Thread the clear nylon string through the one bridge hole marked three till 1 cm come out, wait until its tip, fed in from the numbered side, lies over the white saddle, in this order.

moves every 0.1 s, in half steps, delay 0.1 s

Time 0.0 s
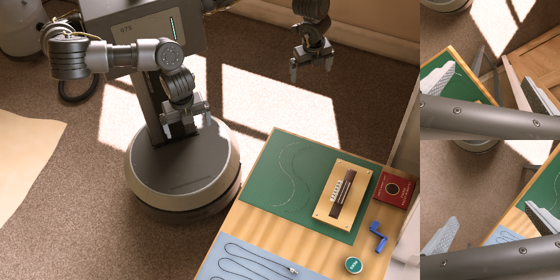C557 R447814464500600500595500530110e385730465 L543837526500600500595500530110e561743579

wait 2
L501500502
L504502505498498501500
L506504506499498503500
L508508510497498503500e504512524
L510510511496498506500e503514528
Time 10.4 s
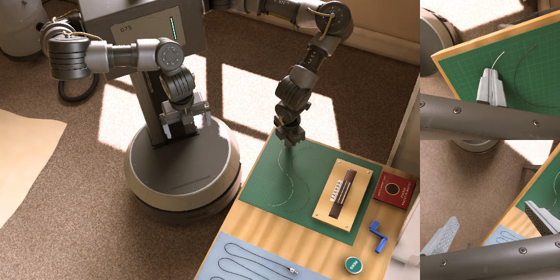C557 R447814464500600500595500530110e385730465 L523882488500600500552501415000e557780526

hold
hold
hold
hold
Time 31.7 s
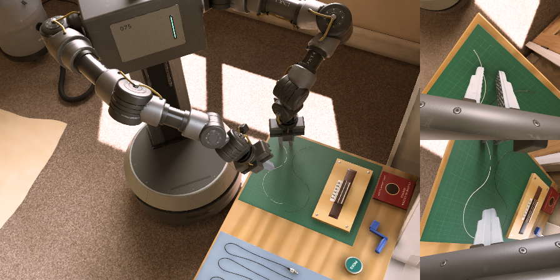C557 R506860454553584513582446520000e412776463 L521882489500600500600500501022e557783527

hold
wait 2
R494508500
R488520502
R482534504
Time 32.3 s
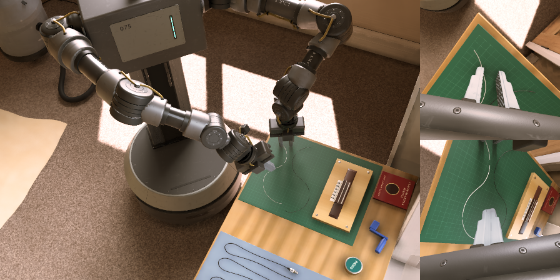C557 R507860454553584513582445520000e413777463 L521882489500600500600500501022e557783527

R483540506
R485544505
R489542506
R495536504
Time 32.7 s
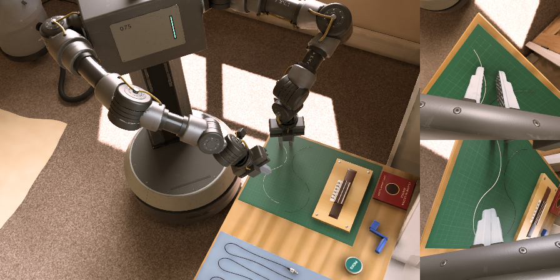C557 R503867455553584513582446520000e411780462 L521882489500600500600500501022e557783527

R497532503
R498530501
R498530501
R498526501
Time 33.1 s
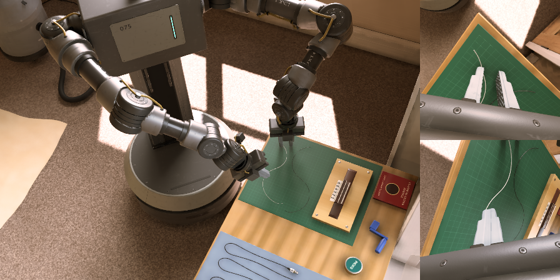C557 R503874456553584513582445520000e411785462 L521882489500600500600500501022e557783527

R498522501
R498516501
R500512500
hold
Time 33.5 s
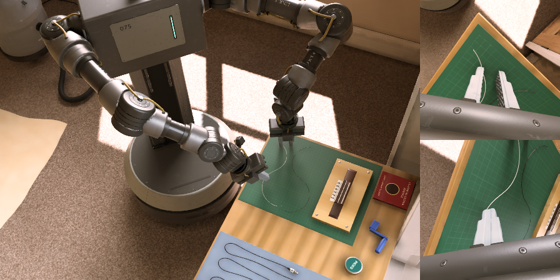C557 R502878456553584513582446520000e411788462 L521882489500600500600500501022e557783527

hold
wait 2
R497502499
R499504498
R500506500
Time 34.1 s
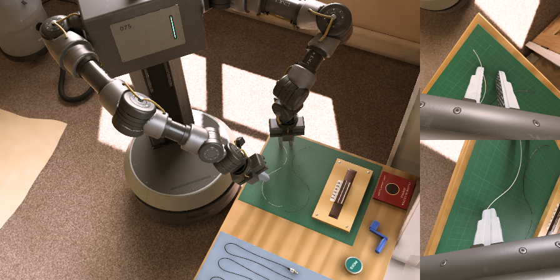C557 R502879456553584513582445520000e412789463 L521882489500600500600500501022e557783527

R501506502
hold
R500504500
R500506500
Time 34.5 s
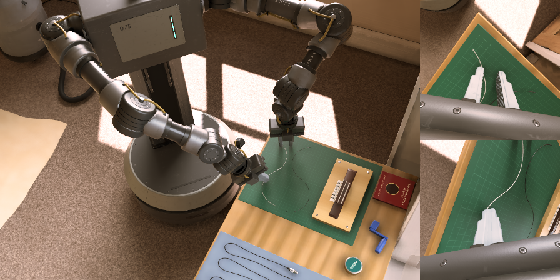C557 R502880456553584513582445520000e412790463 L521882489500600500600500501022e557783527

R500506500
R500500500 L500500500
hold
hold
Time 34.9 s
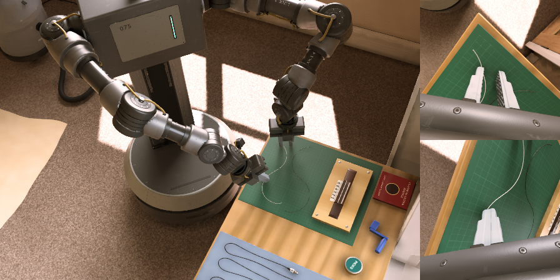C557 R502880456553584513581445520000e412790463 L521882489500600500600500501022e557783527

hold
hold
hold
R500502500
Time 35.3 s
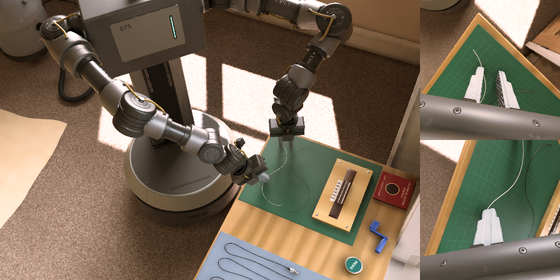C557 R502880456553584513582445520000e412790463 L521882489500600500600500501022e557783527

hold
hold
hold
R500504500 L497498491500502500500
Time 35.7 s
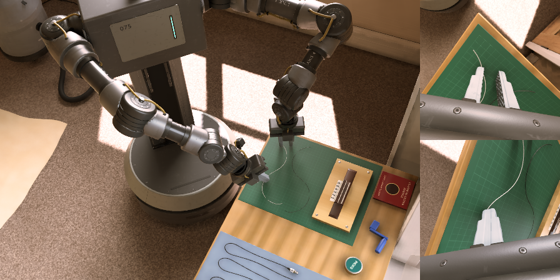C557 R502880456553584513582445520000e412790463 L521882489500600500600500501022e557783527

L492496482498506501500
R498506501 L492496482494518500500
L496496489489528499500
L499496498485536501500
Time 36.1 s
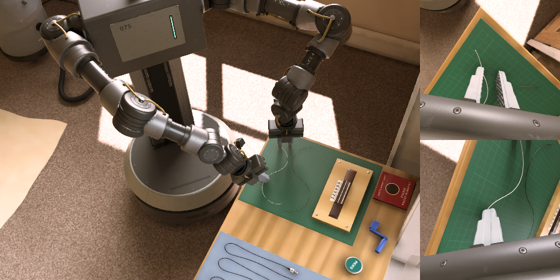C557 R502880456553584513581445520000e412790463 L519881486500600499600500496022e556783525

L500494500486538503500
L501496502487538505500
L501496502487538505500
L501496504487538505500
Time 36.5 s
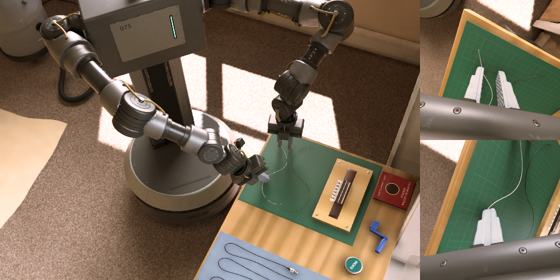C557 R502880456554584512581445520000e411790463 L519880486497599490596500472022e559783531

L501496502487538506500
L501496504490538508500e517496537
L501496504490538508500
L499496504488538508500
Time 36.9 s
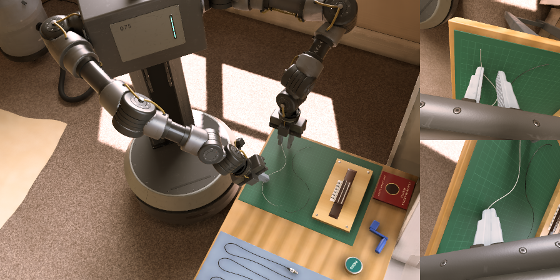C557 R502880456554584512581445520000e411790463 L520879487490598484586500449022e563783538

L499496504488538508500
L499498504491538510500
L500498506492536509500
L503500509494524506500
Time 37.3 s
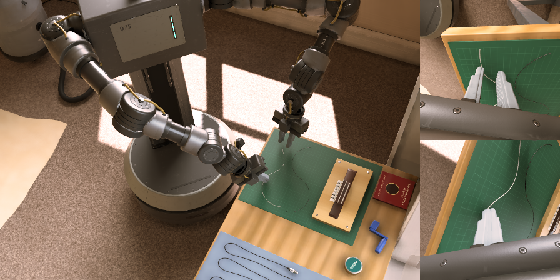C557 R502880456554584512581445520000e411790463 L519879488480596481570500429022e565784545

L503500509497510503500
L506500511
L506500511
L506500511
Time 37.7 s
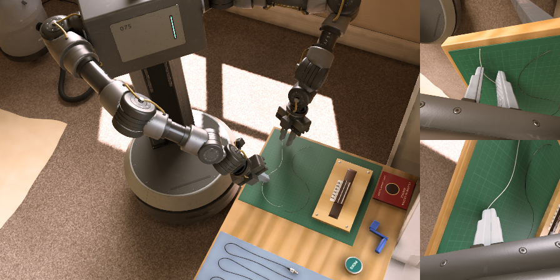C557 R502880456554584512581445520000e411790463 L520879490476595481563500422022e567784549

L506500511
hold
hold
L500502500
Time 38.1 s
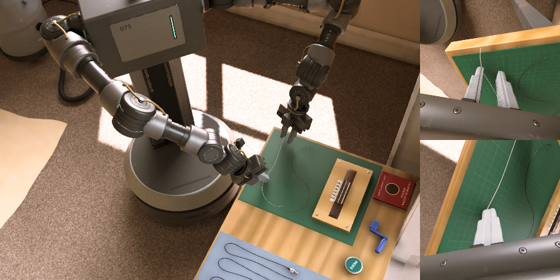C557 R502880456554584512581445520000e411790463 L521879492476595481563500422022e567784551

hold
hold
L501498502498500505500
L503498503492500509500
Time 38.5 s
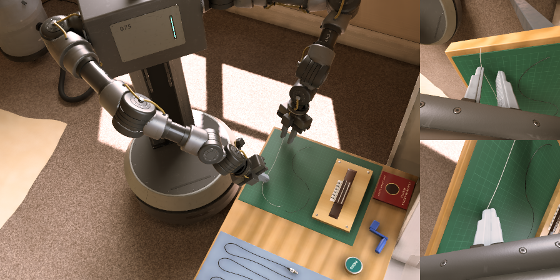C557 R502880456554584513581445520000e411790463 L521879492476595481563500422022e567784551

L504498505491500511500
L504498507489500512500
L503496508490500514500
L505496509490500514500
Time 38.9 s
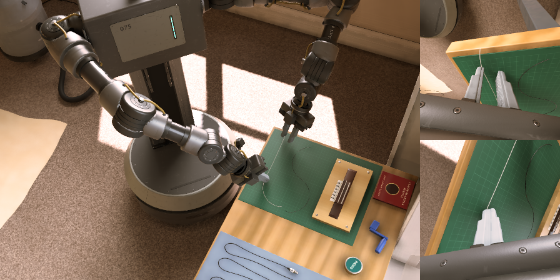C557 R502880456554584513581445520000e411790463 L522878492469592475563500422022e568786557

L505496509493500511500
L505498509494500508500
R497506499 L504500511
hold
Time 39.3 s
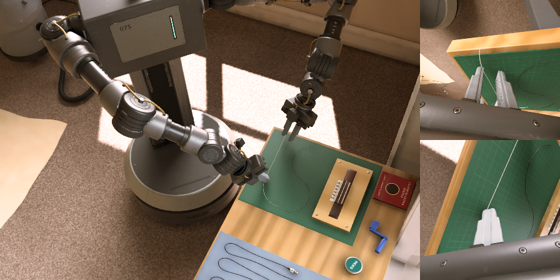C557 R502880456554583513581445520000e411790463 L522877493463588469563500422021e569787564

L503500509
hold
hold
hold
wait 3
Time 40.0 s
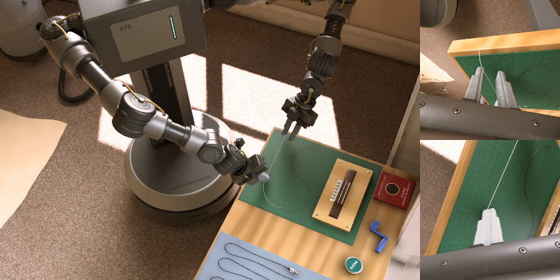C557 R502880456554583513581445520000e411790463 L522877493462587469563500422021e570787566

hold
R499506496
hold
hold
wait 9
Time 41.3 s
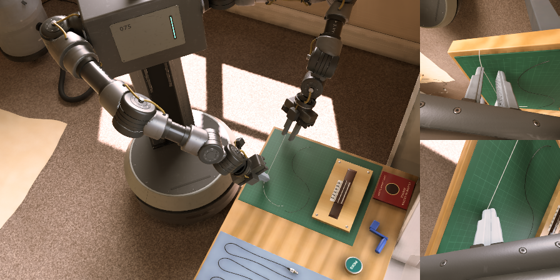C557 R502880456554583513581445520000e412790463 L522877493462587469563500422021e570787566

hold
hold
hold
hold
hold
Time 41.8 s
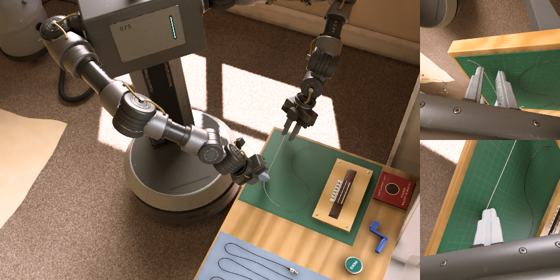C557 R503880456554583513581445520000e412790463 L522877493462587469563500422022e570787566

hold
hold
L501502504
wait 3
L501500504501500502500
L501498504494500508500
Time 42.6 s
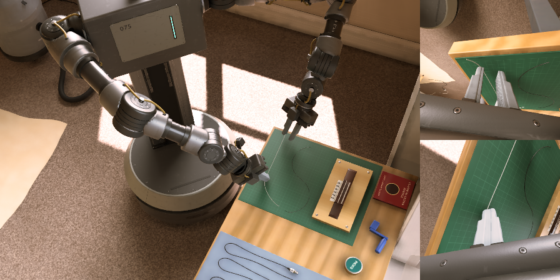C557 R503880456554583513581445520000e412790463 L522877494462587469563500422022e570787566

L501498502488500515500
L501498502484502522500
L501498502481502525500
L503496503478500529500
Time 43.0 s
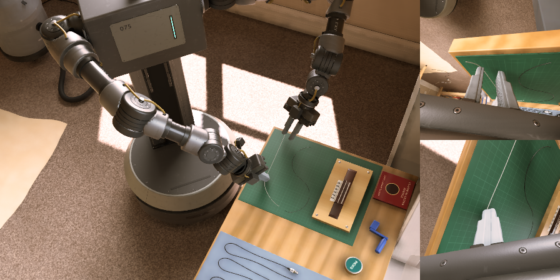C557 R503880456554583513581445520000e412790463 L522877494453580462563500422022e570788571

L503496503476500529500
L503496503476500529500
L503496503478500529500
L503496503480500528500
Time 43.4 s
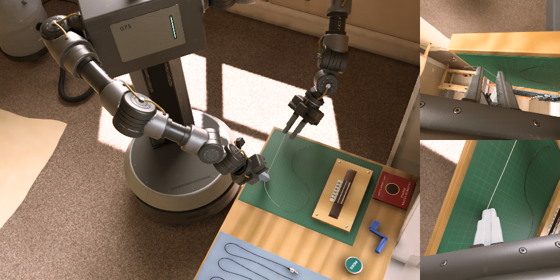C557 R503880456553583513581445520000e412790463 L522876494440563451563500422022e570791577

L503498503481500525500
L503498501484500520500
L501500502486500515500
L501500502492500509500
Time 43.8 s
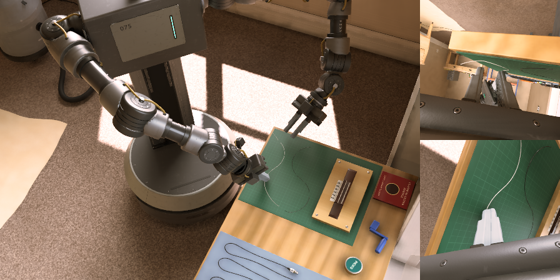C557 R503880456553584513581445520000e412790463 L523876495431547445563500422022e569795579

hold
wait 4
L501502497
hold
hold
